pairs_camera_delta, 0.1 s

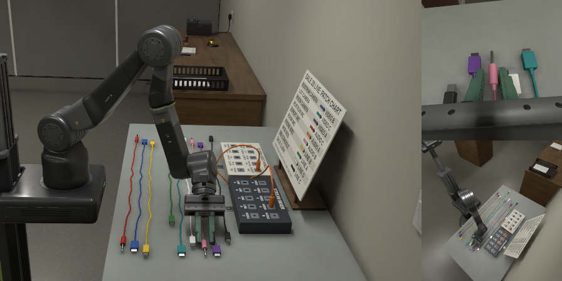R -15 266 1363, 3 88 -48, -99 -2 -10, 22. Base. Camera 1664, 6 -92 -39

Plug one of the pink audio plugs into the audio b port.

position x=+0 y=+4 z=+0 rotation rx=+0.0 ry=-0.1 rz=-0.2 | base forward=+0 left=+0 turn_left=+0.0
